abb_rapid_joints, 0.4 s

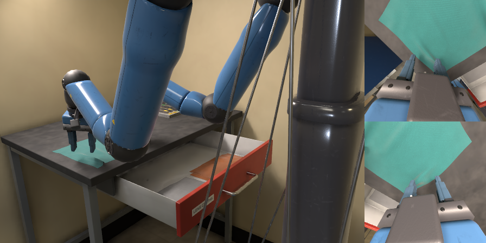R joints -10 22 92 4 -103 -41, 589 -111 846, 19 9 -98, 78 -62 9, 50. L joints -14 23 91 3 -102 -38, 590 82 847, 19 -9 -98, -78 -62 -9, 50. Torso joints 626. Base. Camera -261 596 1210, 61 -74 -29, -77 -63 -3
T_ROB_R: MoveAbsJ [-10.1,22.0,92.4,3.5,-102.8,-40.9], vmax, fine, tool0;
T_ROB_R: g_MoveTo 50.1;
T_ROB_L: MoveAbsJ [-13.6,22.9,91.1,2.6,-102.0,-37.7], vmax, fine, tool0;
T_ROB_L: g_MoveTo 50.2;
Set_torso [626.0];
Set_base [0.0,0.0,0.0];

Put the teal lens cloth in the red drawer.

T_ROB_R: MoveAbsJ [-10.2,28.1,83.3,2.5,-105.0,-57.5], vmax, fine, tool0;
T_ROB_L: MoveAbsJ [-13.2,28.9,81.9,2.7,-104.1,-54.5], vmax, fine, tool0;
Set_base [0.0,0.1,0.0];
